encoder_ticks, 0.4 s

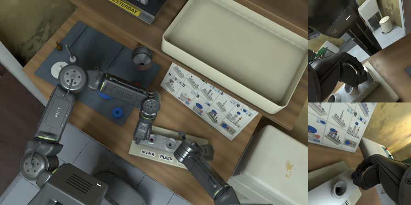R joints 121 40 -131 122 67 -80 124, 492 -210 90, 1 0 -100, 74 -67 1, 18, tips 12 25 104, 19 56 105, 6 55 104, -8 36 47, -18 35 43. L joints 104 24 -111 97 139 -79 -103, 390 40 90, 0 0 -100, 95 30 0, 17, tips 15 -24 104, 20 -53 105, 6 -55 105, -9 -35 47, -18 -35 43. Torso joints 725. Base. Camera 182 -125 1251, 29 17 -94, 60 -80 5
3430,2499,560,3431,2812,1136,3463,18,12,25,104,19,56,105,6,55,104,-8,36,47,-18,35,43,3233,2318,781,3149,3633,1151,875,17,15,-24,104,20,-53,105,6,-55,105,-9,-35,47,-18,-35,43,725,0,0,2048

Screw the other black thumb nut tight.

3435,2493,554,3426,2819,1139,3466,14,12,25,104,20,57,105,5,56,104,-8,35,48,-18,36,43,3238,2313,774,3146,3640,1151,867,4,15,-24,104,20,-54,105,6,-56,105,-9,-35,47,-18,-34,44,724,0,0,2048
